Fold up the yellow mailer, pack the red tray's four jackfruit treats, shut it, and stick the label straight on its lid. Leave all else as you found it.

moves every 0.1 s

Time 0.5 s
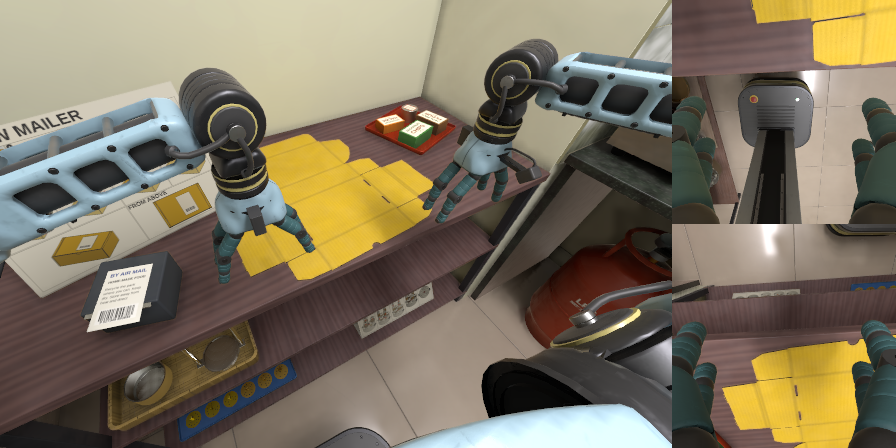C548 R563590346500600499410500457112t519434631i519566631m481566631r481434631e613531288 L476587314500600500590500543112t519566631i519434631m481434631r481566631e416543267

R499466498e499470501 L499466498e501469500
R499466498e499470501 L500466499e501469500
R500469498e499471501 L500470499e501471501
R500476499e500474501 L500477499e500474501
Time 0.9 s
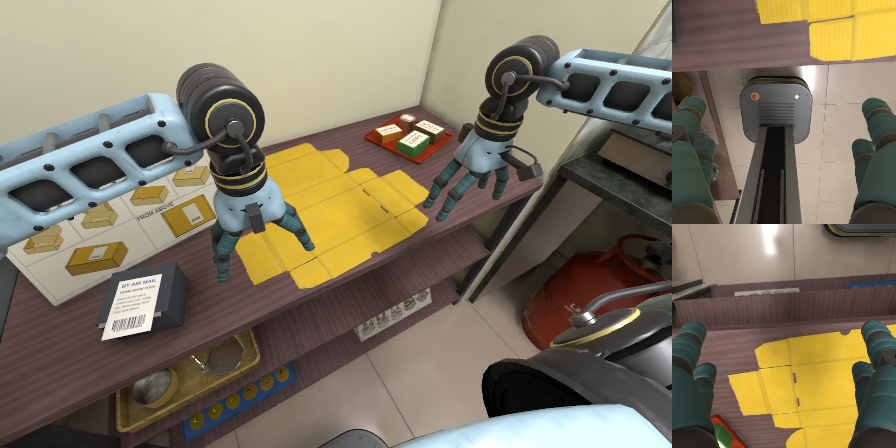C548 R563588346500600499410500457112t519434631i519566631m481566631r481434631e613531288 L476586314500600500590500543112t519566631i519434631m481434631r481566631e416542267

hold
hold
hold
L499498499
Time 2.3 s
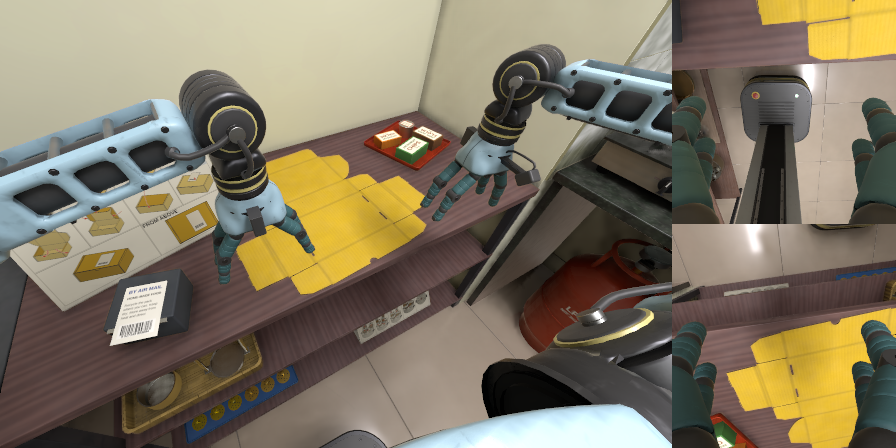C548 R562591346492600498408492463112t519434631i519566631m481566631r481434631e615536287 L476588314500600500590500543112t519566631i519434631m481434631r481566631e416543267

R481504501495508516500e504536507
R472503502494507518500e500537513
R463501503493504518500e495537518
R455498503493501517500e489535524
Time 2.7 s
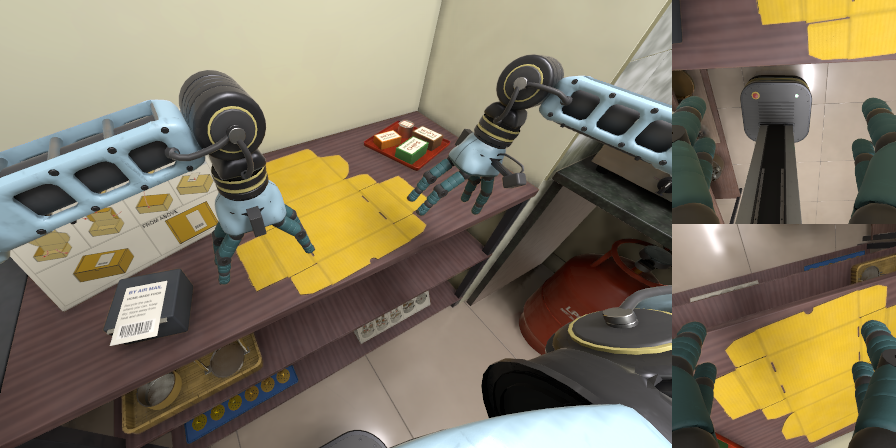C548 R556592347474596494408474472112t519434631i519566631m481566631r481434631e615547290 L476588314500600500590500543112t519566631i519434631m481434631r481566631e416543267

R448494503493498515500e483529530 Le501499500
R442488502494496513500e478521533 Le501499500
R439483500495494510500e473511537
R440477499497493506500e470501538
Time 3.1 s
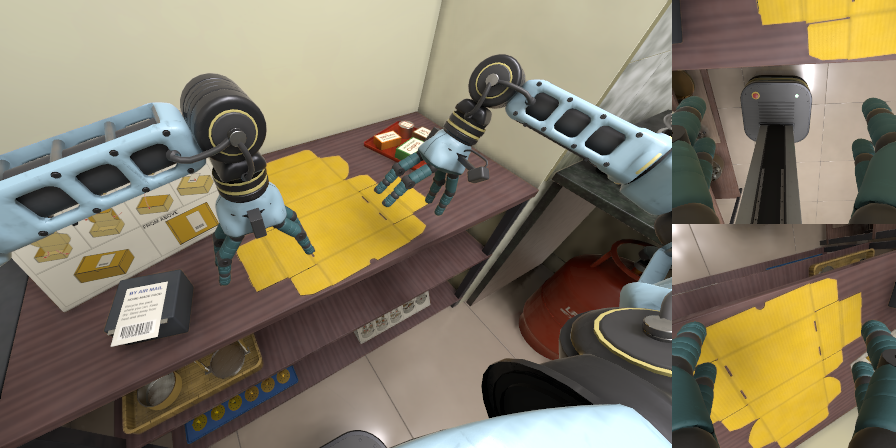C548 R537590348458589485415455473112t519434631i519566631m481566631r481434631e609556300 L476589314500600500590500543112t519566631i519434631m481434631r481566631e416543267

R444474498499492502500e468491536 Le501500500
R449471497501492499500e468482532 Le501500500
R456471496502493497500e469476527
R464471496503495495500e472471522 Le502502501
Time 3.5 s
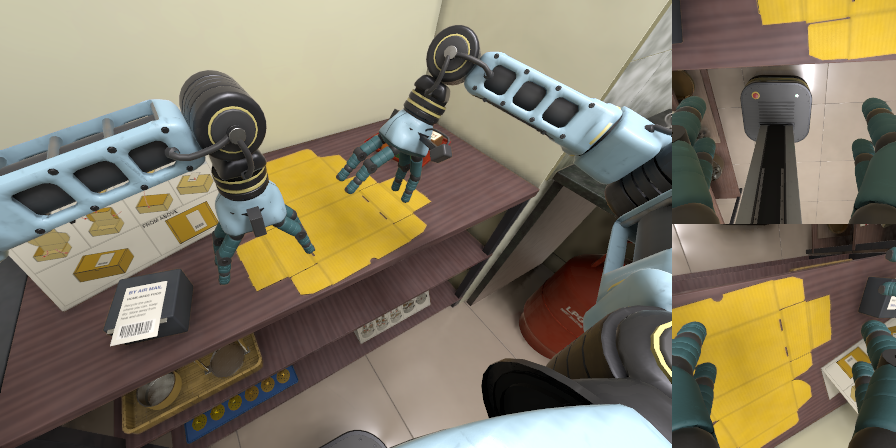C548 R520582347459589480418455466112t519434631i519566631m481566631r481434631e599551310 L476588314500600500590500543112t519566631i519434631m481434631r481566631e416542267

R471473496504496494500e475470516
R478476498505498493500e479472511
R484480498505499494500e483474507
R489485499504499495500e488481504
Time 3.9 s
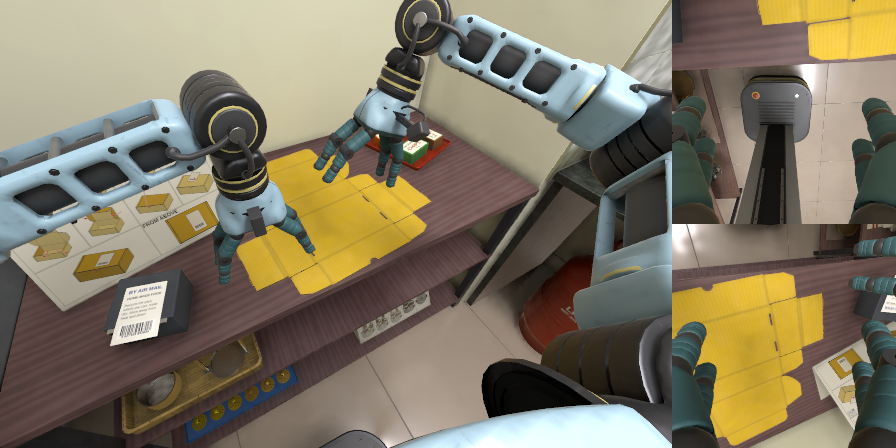C548 R513575347465592482416461462112t519434631i519566631m481566631r481434631e592542315 L476588314500600500590500543112t519566631i519434631m481434631r481566631e416543267

R494489499503500497500e492486502
hold
hold
hold
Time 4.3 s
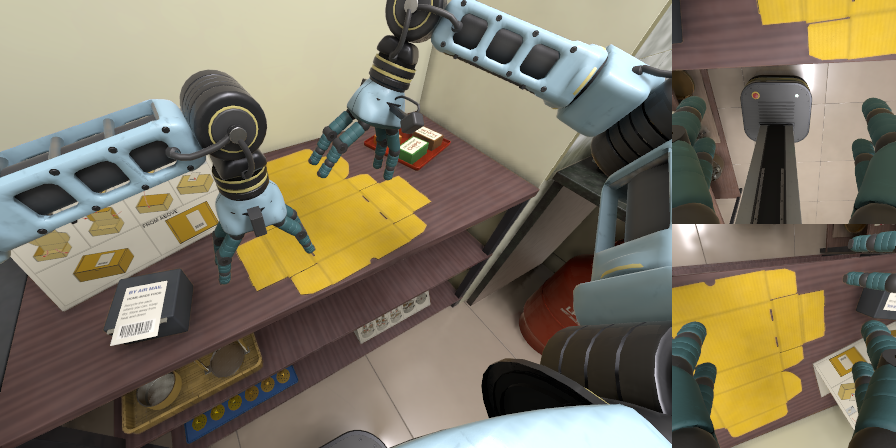C548 R511571347469594485415465460112t519434631i519566631m481566631r481434631e590539315 L476588314500600500590500543112t519566631i519434631m481434631r481566631e416543267

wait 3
R499499497
hold
R499499497
hold
hold
B501498501
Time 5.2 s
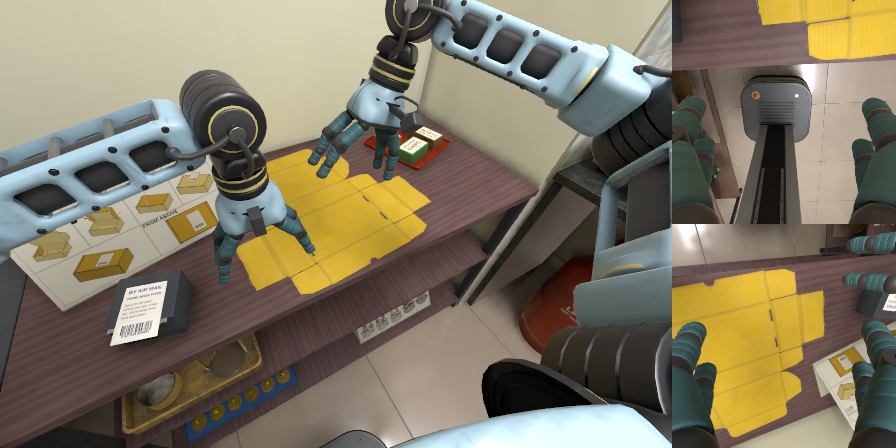C548 R511571347469594485415465460112t519434631i519566631m481566631r481434631e591539315 L476588314500600500590500543112t519566631i519434631m481434631r481566631e416543267

B504491503
B508480506
B513468509
B517458512
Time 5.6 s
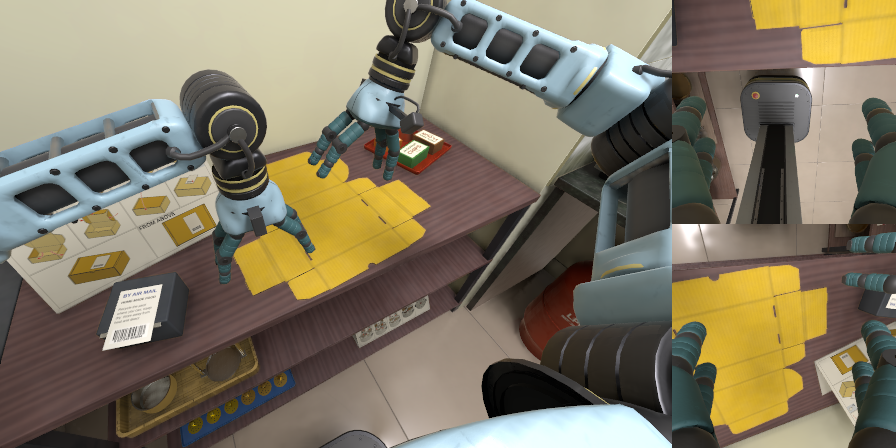C547 R511571347469594485415466460112t519434631i519566631m481566631r481434631e592539316 L476588315500600500590500543112t519566631i519434631m481434631r481566631e418543269

B521450515
B523445517
B525441518
B525439519
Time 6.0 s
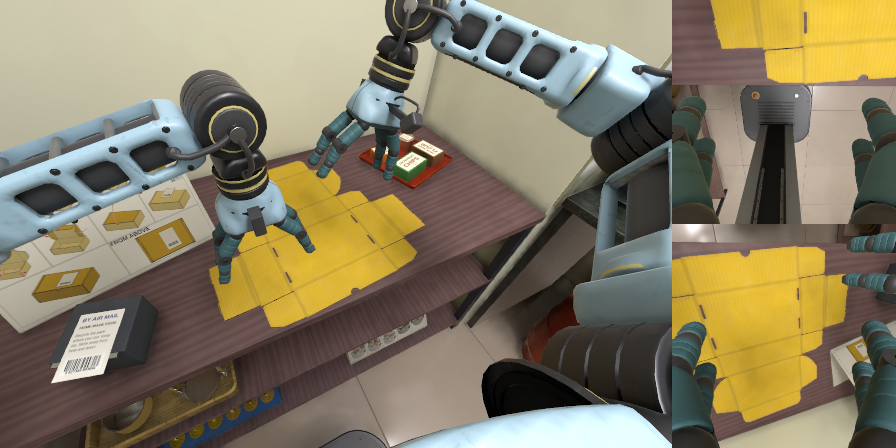C548 R511571347469594485415465460112t519434631i519566631m481566631r481434631e590539315 L476588314500600500590500543112t519566631i519434631m481434631r481566631e416543267

B525440519
B524443518
B522448515
B518456513
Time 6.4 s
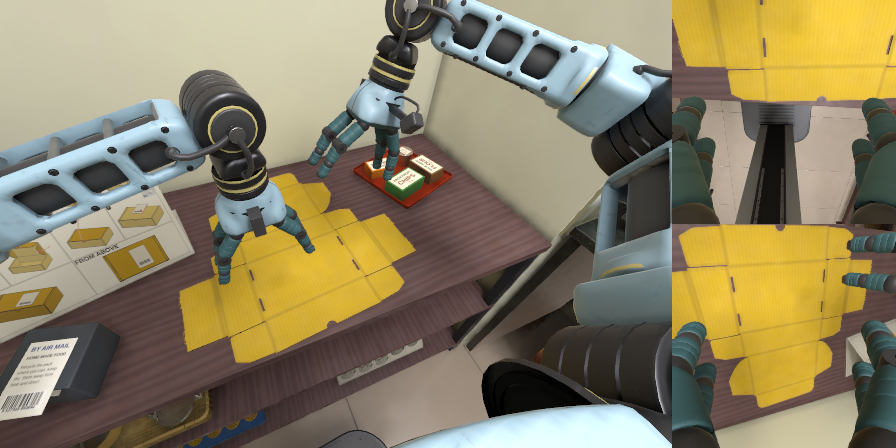C548 R511571347469594485415465460112t519434631i519566631m481566631r481434631e591539317 L476588314500600500590500543112t519566631i519434631m481434631r481566631e417543268

B514465511
L498499496 B510476508
B505487504
hold
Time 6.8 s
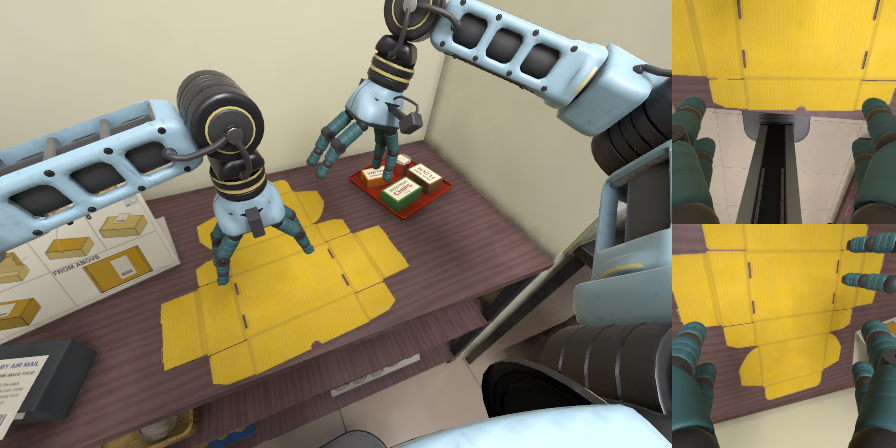C548 R510571346469594485415465460112t519434631i519566631m481566631r481434631e590538314 L475588313500600500590500543112t519566631i519434631m481434631r481566631e415543266

hold
hold
hold
hold
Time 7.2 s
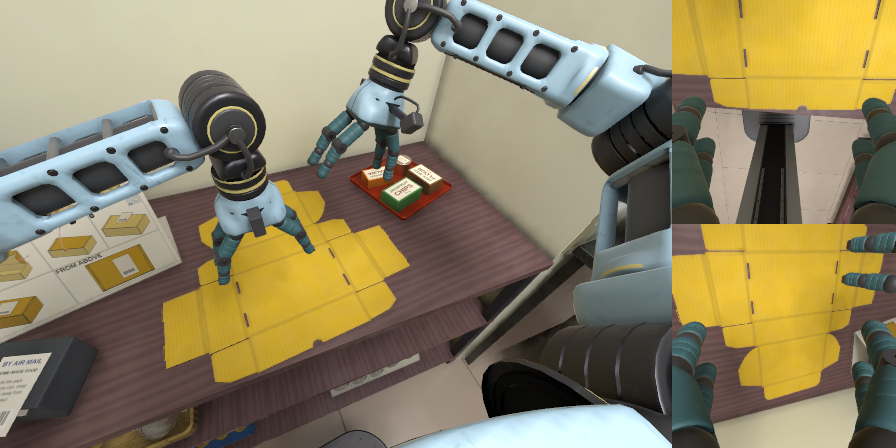C548 R511571347469594485415465460112t519434631i519566631m481566631r481434631e591539315 L476588314500600500590500543112t519566631i519434631m481434631r481566631e417543268

hold
hold
hold
R499499498
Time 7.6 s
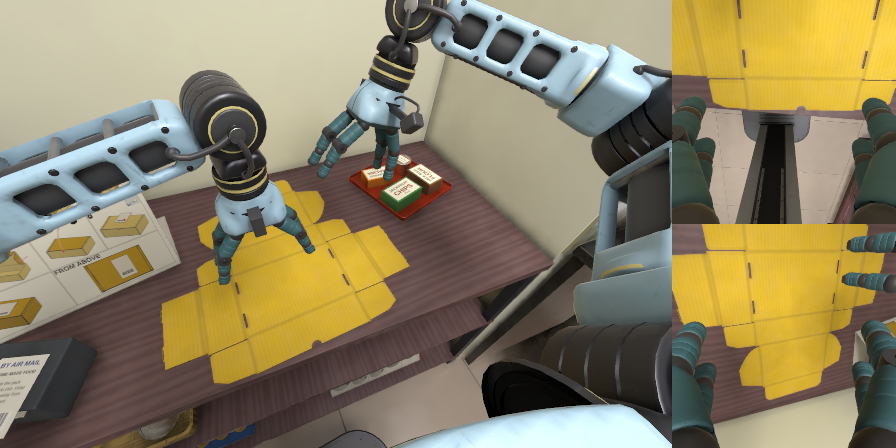C548 R511571347469594485415465460112t519434631i519566631m481566631r481434631e590539315 L476588314500600500590500543112t519566631i519434631m481434631r481566631e416543267

hold
hold
hold
hold
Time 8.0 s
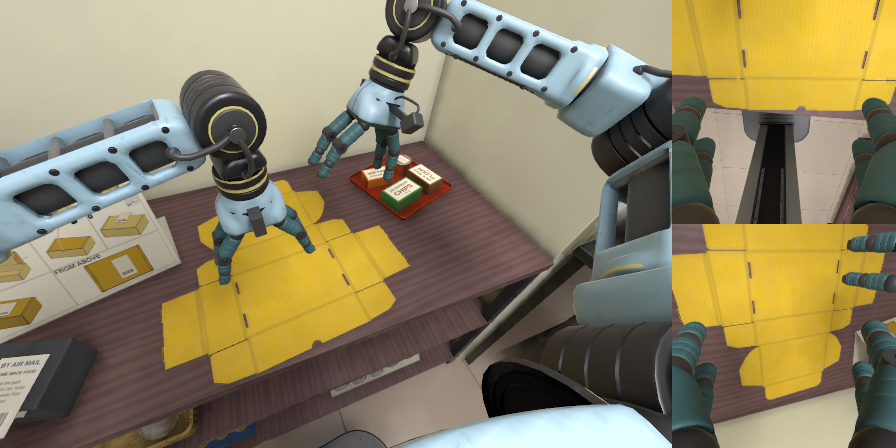C548 R511571347469594485415465460112t519434631i519566631m481566631r481434631e590539315 L476588314500600500590500543112t519566631i519434631m481434631r481566631e416543267

hold
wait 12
R499508503t500507500i500493500m500493500r500507500 L494503501500490501500t500493500i500507500m500507500r500493500
R498517508t500512500i500488500m500488500r500512500 L488508504499480502500t500488500i500512500m500512500r500488500
R497528514t500512500 L481513508498467503500t500488500i500512500m500512500r500488500
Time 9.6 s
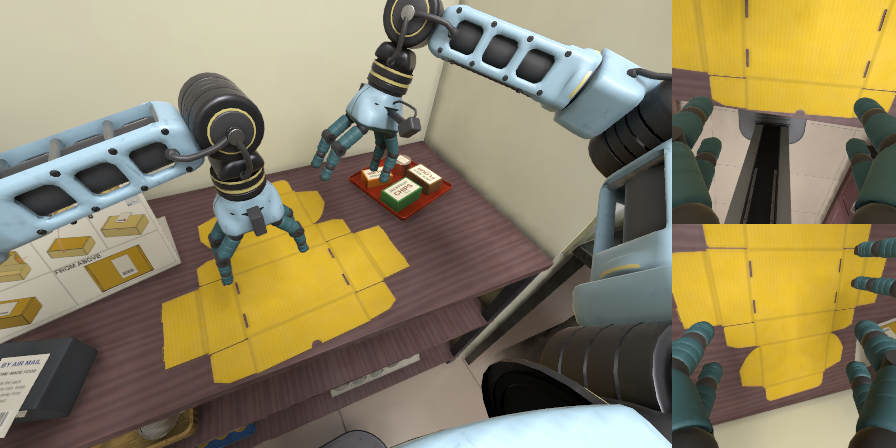C548 R510574348469594485415465460099t519443631i519558632m481558632r481442632e590539315 L474589315499600499584501554100t519558631i519442631m481442631r481559631e416543267

R496534518t500511500i500489500m500489500r500511500 L477516511497459503500t500489500i500511500m500511500r500489500
R496538521t500511500i500489500m500489500r500511500 L474518512496454503500t500489500i500511500m500511500r500489500
R496540521t500511496i500489498m500489498r500511498 L473518512496453503500t500489495i500511497m500511497r500489497
R496540522t500511490i500489493m500489493r500511493 L472518512496452503500t500489490i500511493m500511493r500489493
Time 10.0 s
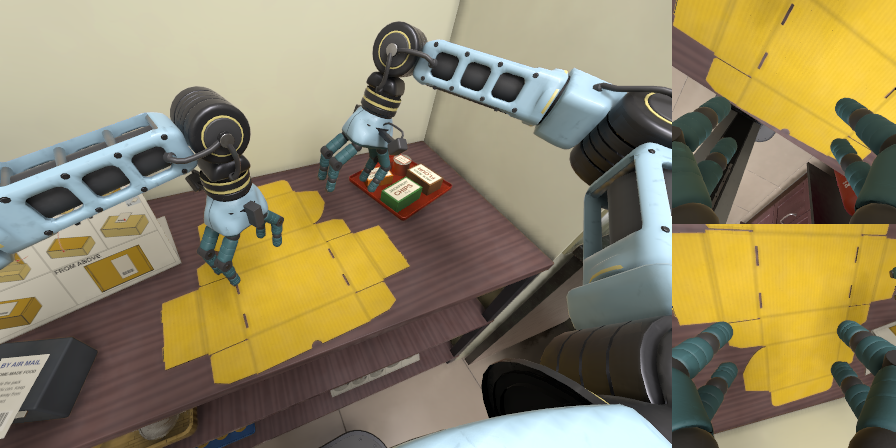C548 R509587355469594484415465460073t519456630i519546631m481546631r481454631e588543317 L466595319498600493549507587074t519544629i519454630m481454630r481546630e415545267

R496541521501500500500t500515484i500488487m500488487r500512487 L472518512496452503500t500484483i500513486m500513486r500487486
R497541522t500514485i500484483m500484483r500516483 L472519512495452502500t500487486i500515485m500515485r500485485
R496541522t500505499i500491498m500491498r500509498 L472519512495452501500t500495500i500511498m500511498r500489498
R496541522t500500498i500497495m500497495r500503495 L472519512495452500500t500499498i500503495m500503495r500497495
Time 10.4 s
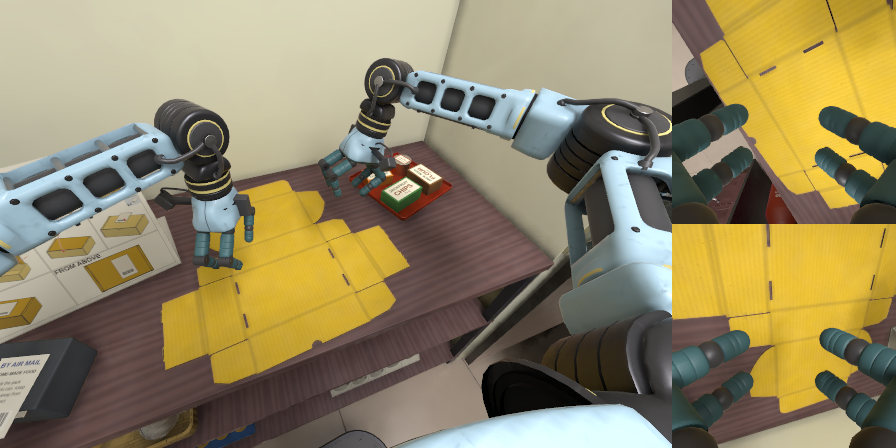C548 R508600363469594484415465460046t519469618i519532619m481532619r481468619e584547320 L458601323501599487498513599046t519531618i519469620m481469620r481531619e414548266

R496541521t500500499i500499498m500499498r500501498 L472519512495451500500t500499499i500501498m500501498r500499498
R496541521t500510493i500488493m500488493r500512493 L471518512495451499500t500490493i500511494m500511494r500489494
R497541521t500503496i500497495m500497495r500503495 L471518512496451498500t500497496i500503495m500503495r500497495
R497541519t500504498i500494497m500494497r500506497 L471518512496452498500t500496498i500506497m500506497r500493497
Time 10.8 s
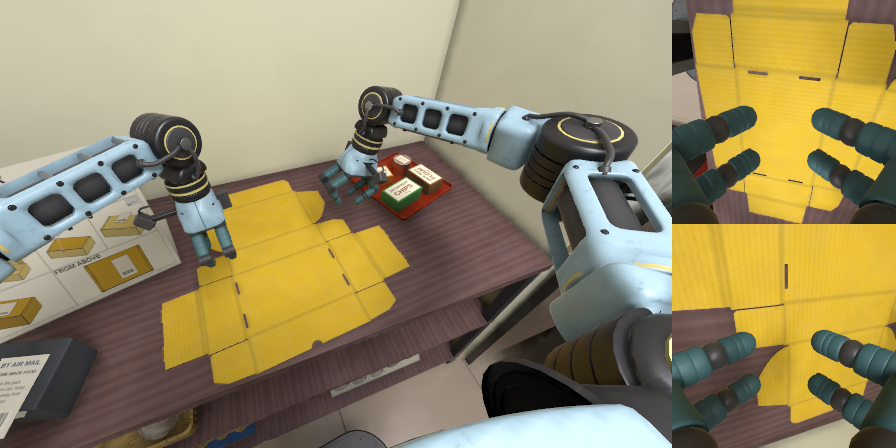C548 R507613370469594484415465460036t519474613i519526614m481526614r481474614e578552322 L449607327510598484448519583035t519526613i519474615m481474615r481526615e412552265

R496542517t500509494i500486492m500486492r500514492 L471519512496452497500t500492495i500514492m500514492r500486492
R497543513t500501499i500499499m500499499r500501499 L472519511497452496500t500499499i500501499m500501499r500499499
R498543510502500500500t500496500i500505499m500505499r500495499 L472519511497452496500t500504500i500495499m500495499r500505499
R499540505 L472519510498452496500
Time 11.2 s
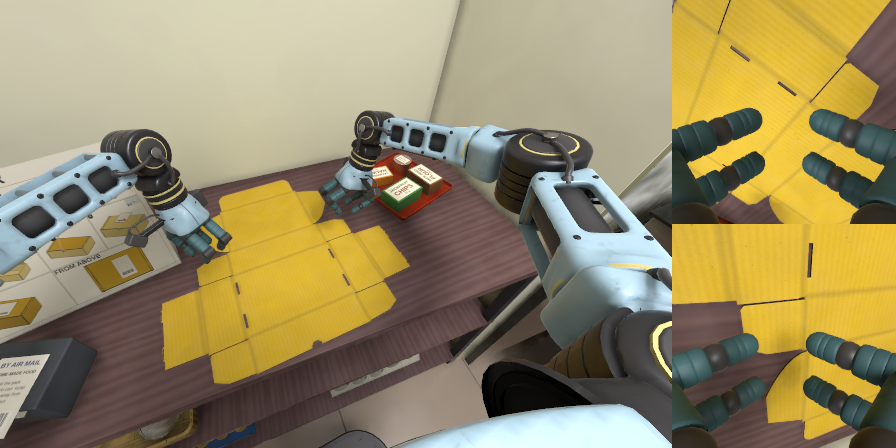C548 R506627374469594485415465460033t519475611i519524612m481524612r481476612e571558324 L440613331522597489414525544033t519525612i519476612m481476612r481524612e409556263

R499534502 L472519510499452495500
R500523500 L473520510500452495500
L474521509500451495500
L476526508500451495500
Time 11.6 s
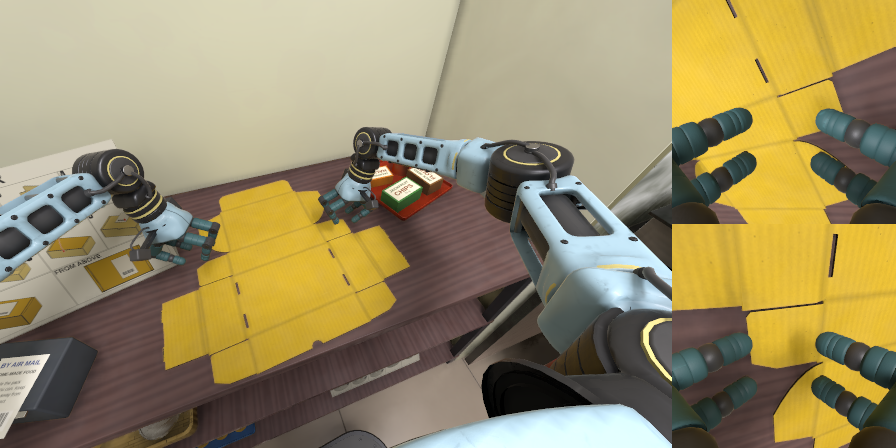C548 R506635375469594486415466460039t519472612i519528612m481528612r481472612e569562324 L432620335530595502405530494040t519528612i519472612m481472612r481528612e404560259

R500500498 L479531507501454495500
L485538504502466496500
L491541502502479498500
L497532500
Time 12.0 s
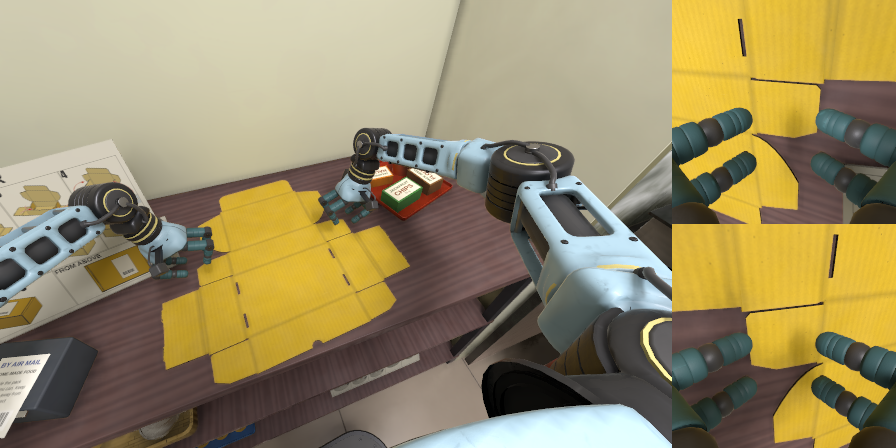C548 R506635375469594486415466459039t519472612i519528612m481528612r481472612e569562324 L428630337531594513414534462040t519528612i519472612m481472612r481528612e401565255

hold
L500506499500499500500
hold
hold
hold
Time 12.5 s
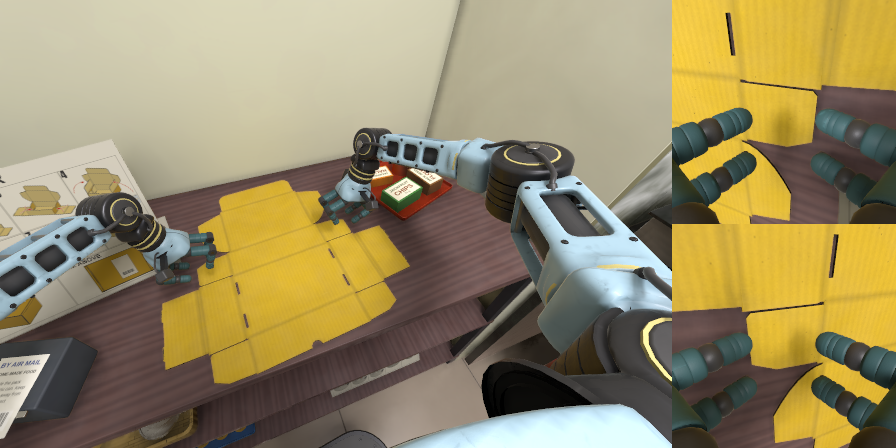C548 R506635375469594486415466460039t519472612i519528612m481528612r481472612e569562324 L427635337530594514415534459040t519528612i519472612m481472612r481528612e401567255

R500504499 L500503499
R500508499 L500508499
R500513498 L500513499501500500500
R500515498 L500516499
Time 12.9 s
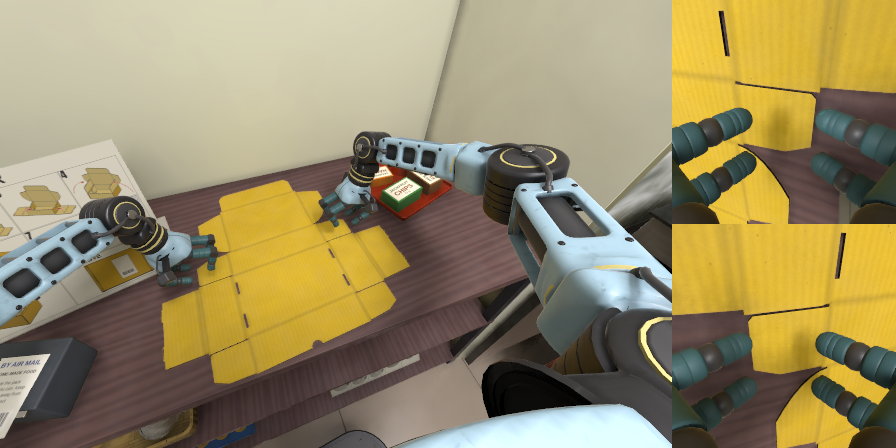C548 R506638375469594486415466460039t519472612i519528612m481528612r481472612e569563324 L427638338531594514415534459040t519528612i519472612m481472612r481528612e402568255

R500516498 L501516499
R499514498 L501514499
R497510497 L504509500
R494504496 L506505501500501500500
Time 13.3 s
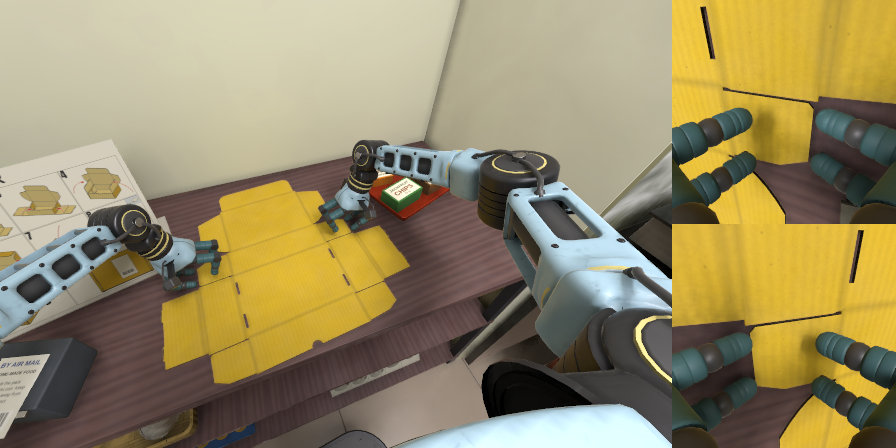C548 R506642375469594486415466460039t519472612i519528612m481528612r481472612e567565324 L428642338531594515415534459040t519528612i519472612m481472612r481528612e403570255

R493501495 L508501502
R492499495e493496502 L508500502
R494498496e494497502 L506498501
R494496496 L505496501
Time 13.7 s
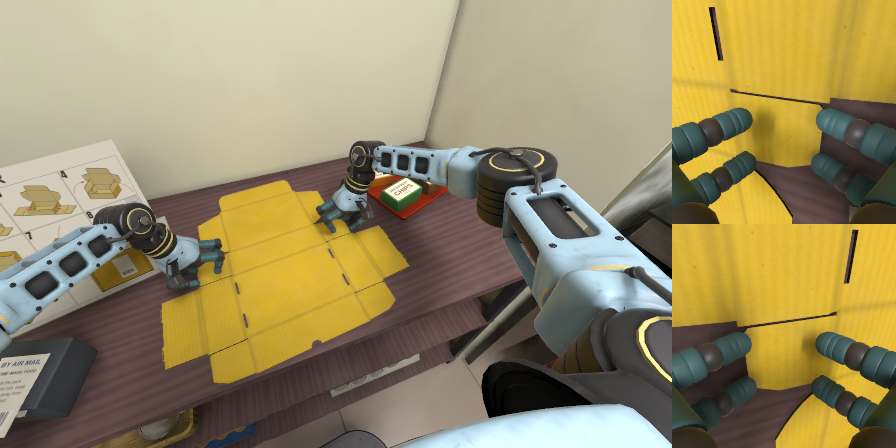C548 R504642374469594486415466460040t519472613i519528612m481528612r481471613e566564325 L429642339530594514415533460040t519528612i519472612m481472612r481528613e404570257

R494490496499500500500 L506491501
R492484495 L507484502501500499500
R490477494r500501499 L510477503
R487474492 L513474504
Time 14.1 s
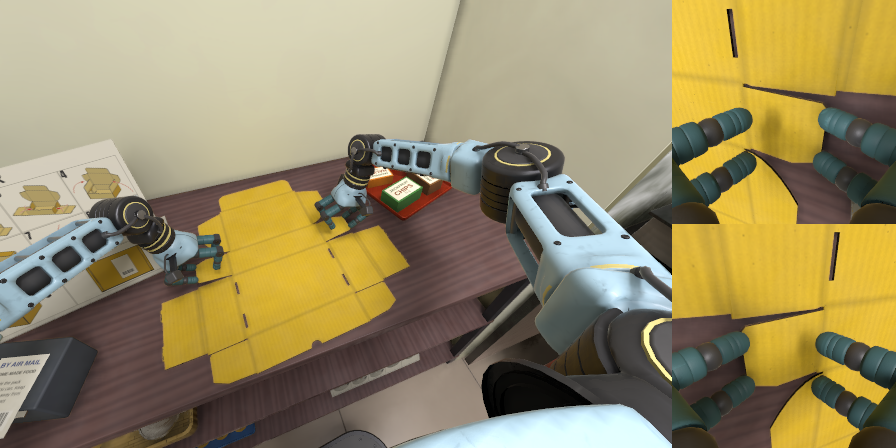C548 R504638374470594486415467460041t519470614i519528612m481528612r481470614e567562325 L430638339530594515415533460042t519530614i519472612m481472612r481530614e403569256

R483474491t500502498r500502498 L516474506
R480476489 L520476507r500498498
R477480488t500502498r500502498 L523479509t500498498r500497498
R475484487 L526483510
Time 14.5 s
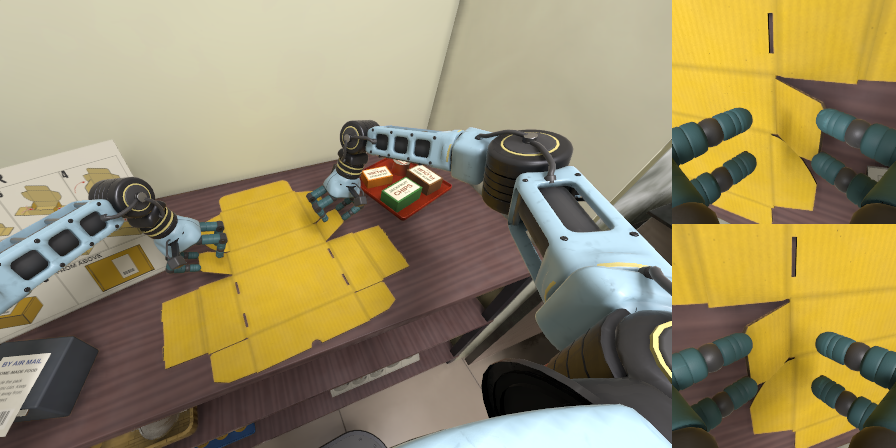C548 R500629373470594486415467460039t519472612i519528612m481528612r481472612e567559326 L433629341530594515415533460040t519528612i519472612m481472612r481528613e404565259

R474488486 L528487511
R473492486 L528491511
R474495487 L528494511
R478498489t500498502r500498502 L523498509t500502502r500501501
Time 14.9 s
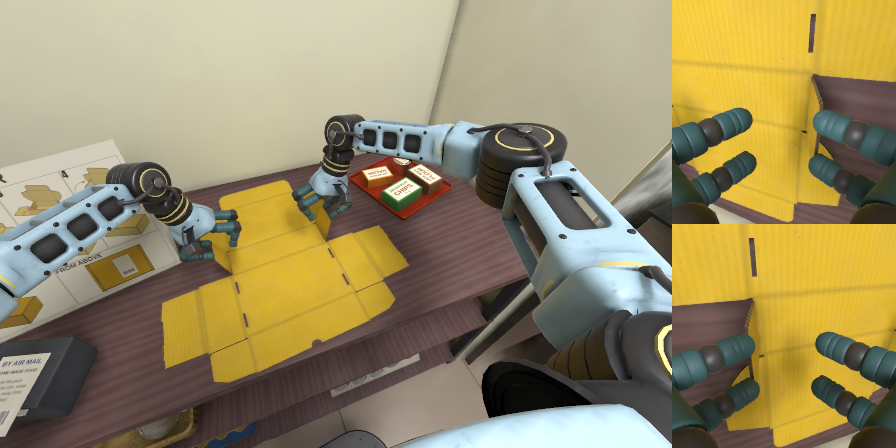C548 R491624369470594486415467460037t519474610i519528612m481528612r481474610e564557326 L442624345530594515415533460038t519526610i519472612m481472612r481526610e408563263

R492502495t500497503r500497503 L510502503t500503503r500502502
R507505501 L495506496
R520509508t500496503r500496503 L481510489t500505504r500503503
R526513511t500495503r500496503 L474514486r500504503
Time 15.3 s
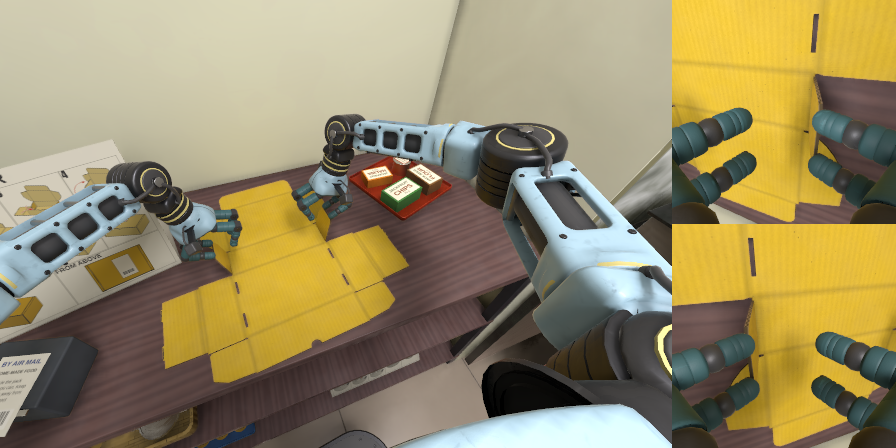C548 R493625369470594486415467460038t519474611i519528612m481528612r481474611e564557326 L440624345530594515415534460038t519526611i519472612m481472612r481526611e408563263

R529516512t500495503r500495503 L471516485t500506504r500504503
R529517512t500495503r500496503 L473518485t500505504r500504503
R523522509t500496503r500497503 L478522488t500504503
R516525506 L485524491
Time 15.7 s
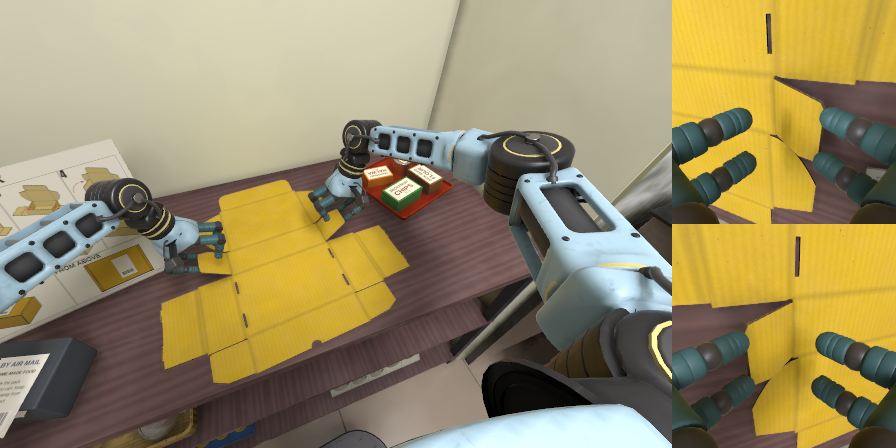C548 R501630373469594485415466460042t519469614i519528612m481528612r481470614e568559325 L432630340531594515415534460043t519531615i519472612m481472612r481530614e403565257

R504524500t500501499r500500499 L496523496t500499499r500499499
R493519494t500502498r500502498 L508518502t500498499i500503499m500503499r500497499
R484505490t500503498 L518506506t500496499i500506498m500506498r500494498
R479492489 L523493509
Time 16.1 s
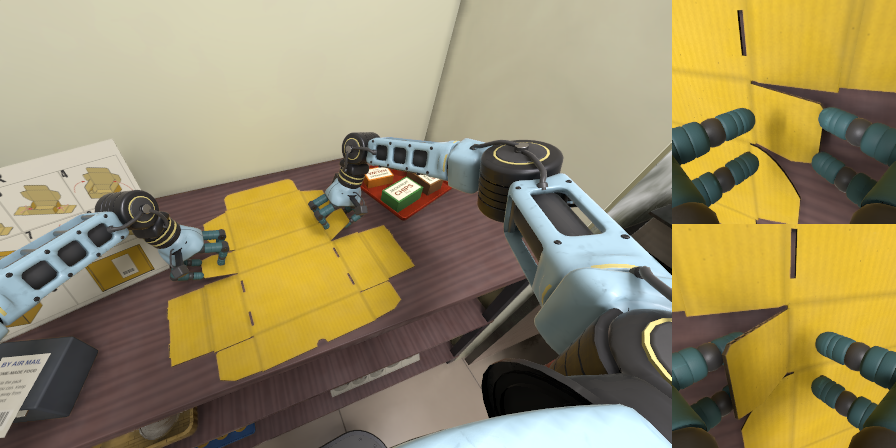C548 R500636372469594485415466460041t519471613i519528612m481528612r481471613e567562325 L433636340531594515415534460040t519530614i519474612m481474612r481529613e405568258

R474483487500500501500 L528483512501500499500t500496498r500494498
R470481485499500503500 L532481514502500497500t500496498i500502499m500502499
R466486482497500507500 L537486515503500493500t500495496i500502497m500502497r500495496
R464493482495500511500 L538494516505500489500t500497497i500501498m500501498r500497498
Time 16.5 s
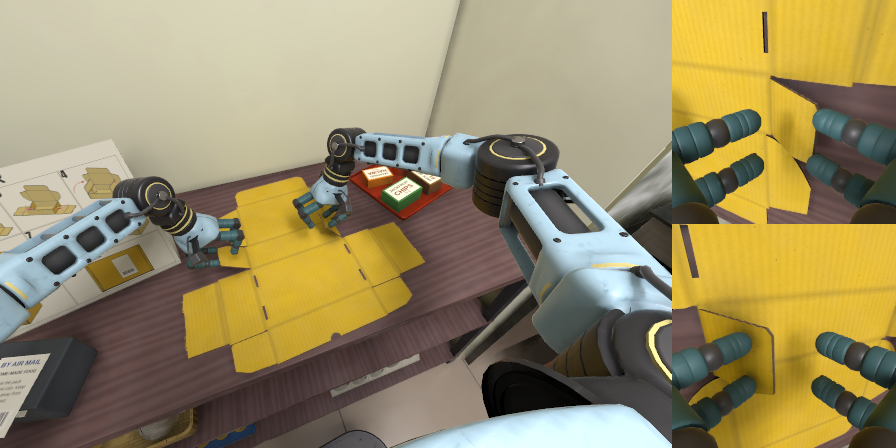C548 R491631368467593484416463460040t519472613i519528612m481528612r481471613e564560325 L442631345533593516416537461032t519526612i519478610m481478610r481524611e409566261

R465504482494500514500r500501499 L537505516506500486500t500499498i500499499m500499499r500499499
R468515484493500516500 L535515514507500484500t500502501i500496503m500496503r500503502
R474523487494500514500 L528523511507500486500t500503502i500495503m500495503r500503503
R481527490495500511500 L521527508506500489500i500496503m500496503r500503503
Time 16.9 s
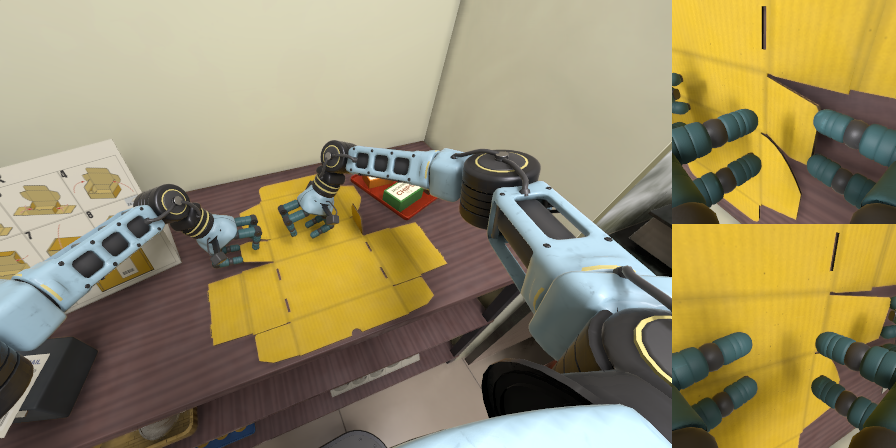C548 R479635362452585477423447464040t519472613i519528612m481528612r481472612e561566325 L454635350548585522423553464036t519527611i519475611m481475611r481525611e414572263

R489520493497500507500 L514521504504500493500t500502502i500496502m500496502r500504502
R495511496 Lt500502501
Lt500501501
Lr500501500
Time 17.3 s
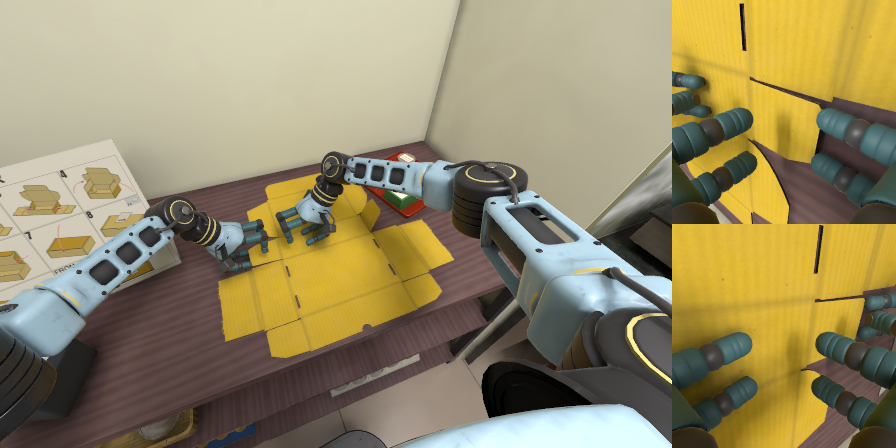C548 R477639361448582475426443465040t519472613i519528612m481528612r481472612e559570324 L456639351552582524426557465040t519529613i519472612m481472612r481528612e417576263

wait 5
R501499499
hold
hold
R504490501501500498500 L497490498499500502500t500499499
R507481502502500496500 L493481496498500504500
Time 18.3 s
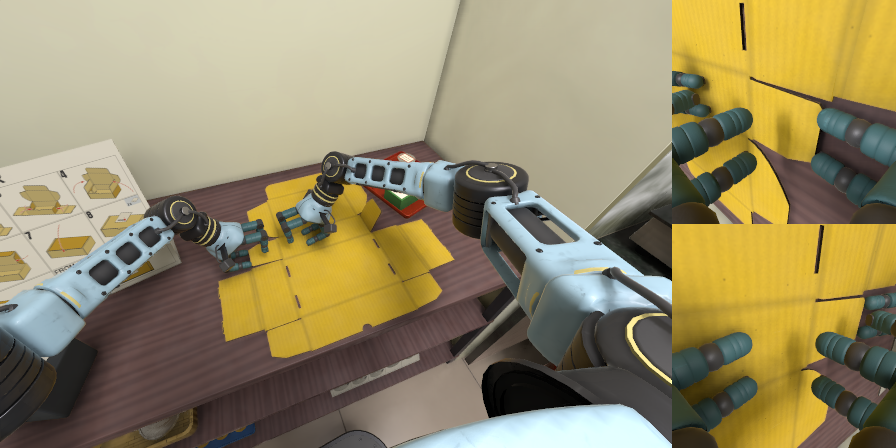C548 R478638361448582476426443465040t519472613i519528612m481528612r481472612e559570324 L456639351552582524426557465040t519529613i519472612m481472612r481528612e417576263

R513473505504500492500 L487473493497500508500
R519472507506500488500 L482472489495500511500
R523473509507500486500 L476474487494500514500
R526476511507500485500 L473477486493500515500
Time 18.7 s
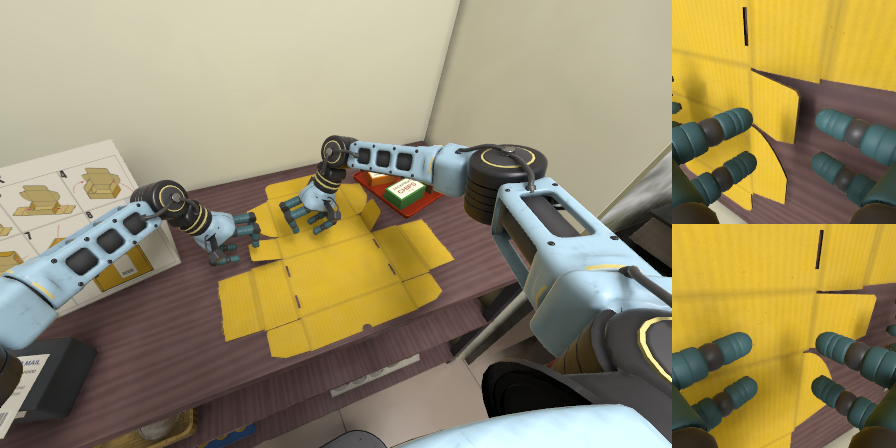C548 R482631363455587480421451463040t519472613i519528612m481528612r481472612e562563325 L452631349545587521421549463040t519528612i519472612m481472612r481528612e412569263

R525477511506500487500 L474478487494500513500
R524478508504500490500e505480501 L478478486495500510500
R524482495 L487481477
R528487481 L495487465
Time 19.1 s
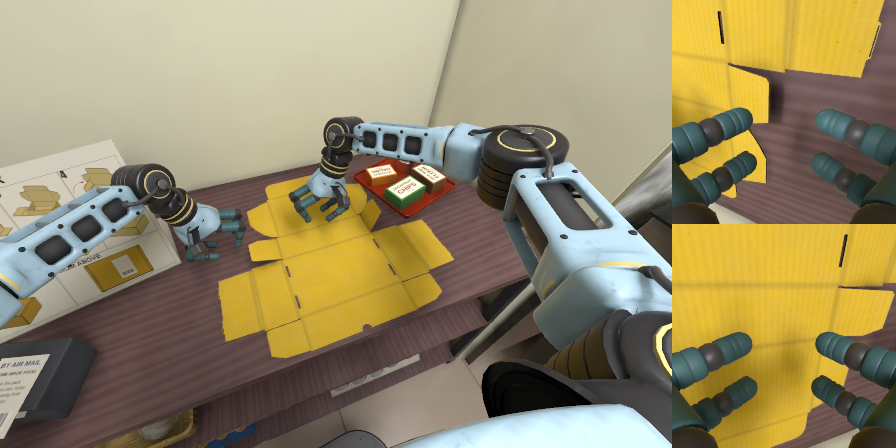C548 R490625367468593485416464460040t519472613i519528612m481528612r481472612e566556325 L444625345532593516416536460040t519528612i519472612m481472612r481528612e408563261

R536493467 L501493450e463490469
R543498457 L504498439e461494462
R548504453 L505504432e462497457
R549510451 L505511429e466500455
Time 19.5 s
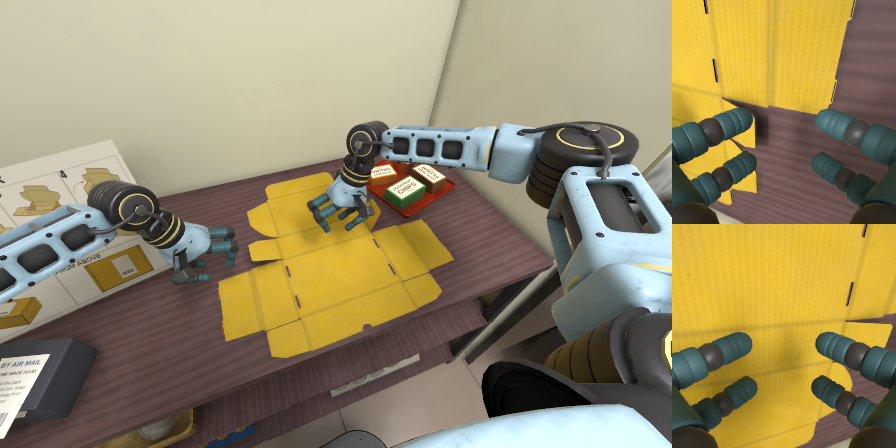C548 R504623356469594486415466460040t519472613i519528612m481528612r481472612e582554321 L444623328530594516415534460040t519528612i519472612m481472612r481528612e395560250

R549516451 L505517429
R548519450 L506520430
R545522448 L509522432
R542522447 L513522434
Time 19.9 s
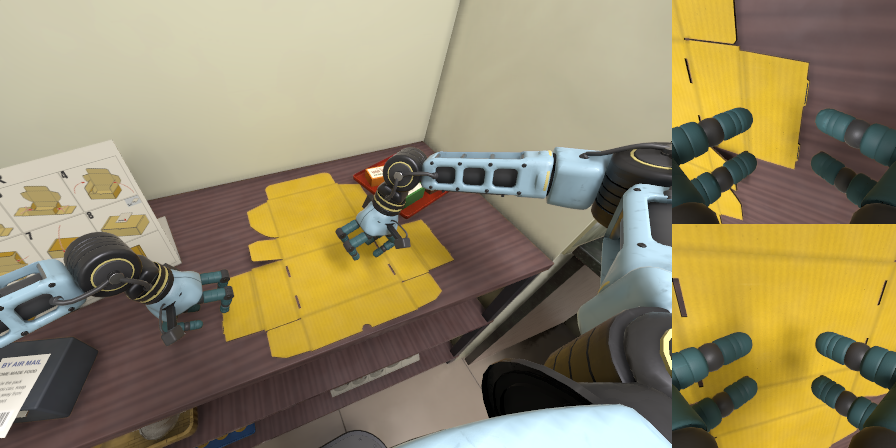C548 R519628341469594486415466460040t519472613i519528612m481528612r481472612e599555311 L445629307530594516415534460040t519528612i519472612m481472612r481528612e387561236

R535521450 L515521440
R527518457 L515519450
R517513471 L511513467
hold
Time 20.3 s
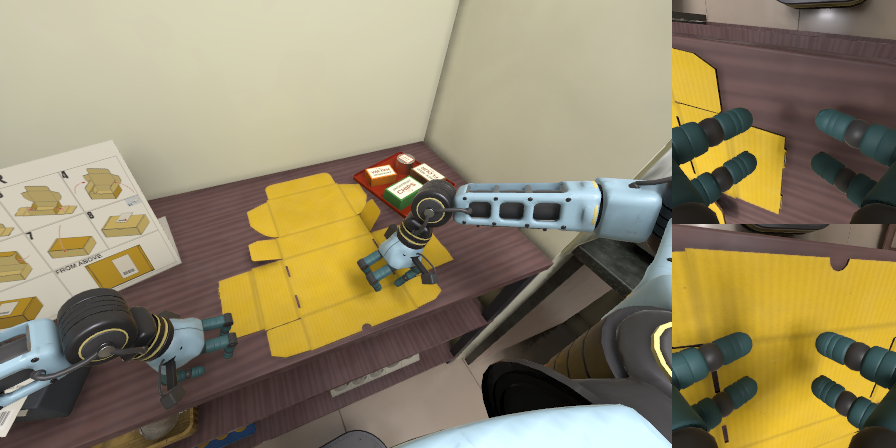C548 R528635328469594486415466460040t519472613i519528612m481528612r481472612e609556301 L450635290531594516415534460040t519528612i519472612m481472612r481528612e383564227

hold
hold
hold
hold
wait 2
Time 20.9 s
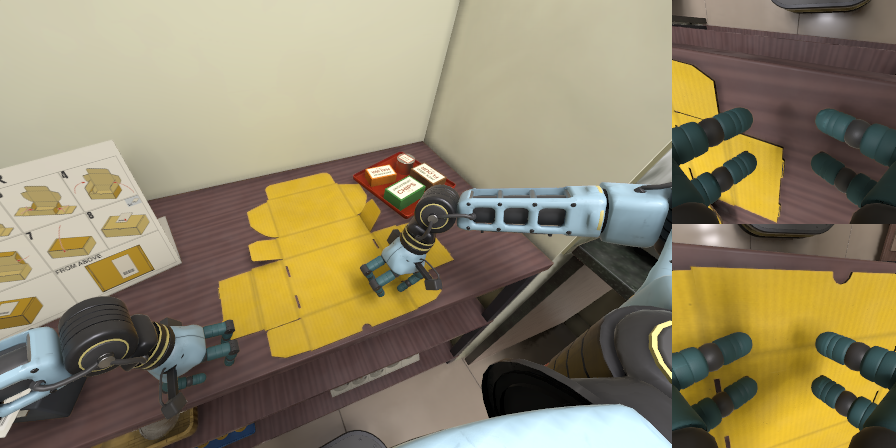C548 R529635326469594485415466460040t519472613i519528612m481528612r481472612e610556300 L450635289531594515415534460040t519528612i519472612m481472612r481528612e383564226

L500499498
hold
hold
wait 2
R501500512 L499500503
